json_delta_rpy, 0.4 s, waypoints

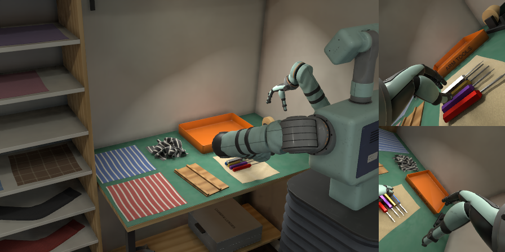R 505 -168 281, 0 0 -100, 100 0 0, 81, tips 13 -10 103, 18 89 104, 3 90 105. L 541 -6 53, 40 -11 -91, -91 6 -41, 21, tips 13 -22 105, 18 -56 105, 3 -56 105. Base. Camera -649 1158 1013, 72 -53 -44, -59 -81 2

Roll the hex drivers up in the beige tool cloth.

{"right": {"position": {"x": -0.1, "y": 0.6, "z": 0.2}, "rotation": {"roll": 0.0, "pitch": -0.1, "yaw": 0.0}, "thumb": {"thumb_x": -0.1, "thumb_y": 0.0, "thumb_z": 0.0}}, "left": {"position": {"x": -32.1, "y": 20.8, "z": 44.6}, "rotation": {"roll": 3.9, "pitch": 10.2, "yaw": -4.9}, "grip": 0.25, "thumb": {"thumb_x": -0.2, "thumb_y": -0.8, "thumb_z": -0.2}, "middle": {"middle_x": -0.2, "middle_y": 0.0, "middle_z": 0.0}}}
